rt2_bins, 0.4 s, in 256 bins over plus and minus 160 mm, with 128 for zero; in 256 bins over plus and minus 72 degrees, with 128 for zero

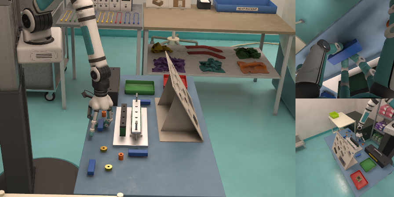R 330 -361 842, 0 0 -100, 99 -16 0, 23, tips 0 -20 147, 108 -35 133, 11 16 147, -11 16 146, -106 -34 135. Base. Camera 204 -1991 1802, 18 87 -45, 98 -18 4

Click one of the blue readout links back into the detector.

0 129 128 144 128 128 125 241 128 128 128 122 130 132 128 128 128 128 128 128 130 129 130 128 128 128
